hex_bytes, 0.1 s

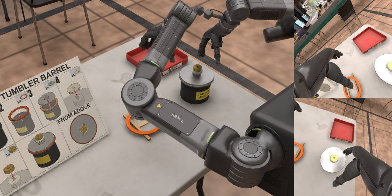R 237 876 1237, -9 92 -38, -39 32 86, 96, tips 15 -12 123, 23 106 124, 6 106 125, -10 40 67, -22 39 60. L 53 815 1181, 0 100 0, 66 0 -75, 96, tips 15 12 123, 21 -106 124, 4 -106 125, -13 -107 122, -28 -104 102. Base. Camera 1062, 0 66 75, 100 -1 0

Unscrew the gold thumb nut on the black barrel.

8638197CB74877C816000800800800800800800800800800800800800800800800800800800800800800000800800800800800800800800800800800800800800800800800800
